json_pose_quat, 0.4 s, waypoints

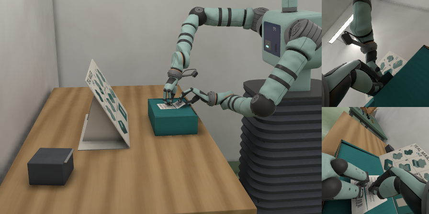R 527 7 89, 0 0 -100, 67 75 0, 0, tips 11 41 102, 17 36 103, 3 39 103. L 477 3 97, 86 -2 -50, -50 1 -86, 2, tips 13 -31 104, 18 -46 106, 4 -45 104. Base. Camera 761 1660 600, -11 -95 -30, -99 11 0
{"right": {"position": [0.527, 0.007, 0.089], "rotation": [0.001, 0.356, 0.934, 0.001], "gripper": 0.000, "thumb": [0.011, 0.041, 0.102], "index": [0.017, 0.036, 0.103], "middle": [0.003, 0.039, 0.103]}, "left": {"position": [0.477, 0.003, 0.097], "rotation": [0.347, -0.605, 0.621, -0.358], "gripper": 0.002, "thumb": [0.013, -0.031, 0.104], "index": [0.018, -0.046, 0.106], "middle": [0.004, -0.045, 0.104]}, "base": [0.000, 0.000, 0.000]}

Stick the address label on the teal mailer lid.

{"right": {"position": [0.528, 0.006, 0.085], "rotation": [0.000, 0.357, 0.934, 0.000], "thumb": [0.017, 0.066, 0.086], "index": [0.016, 0.020, 0.093], "middle": [0.004, 0.031, 0.099]}, "left": {"position": [0.477, 0.003, 0.096], "gripper": 0.022, "thumb": [0.012, -0.018, 0.105], "index": [0.018, -0.054, 0.106], "middle": [0.004, -0.053, 0.105]}}
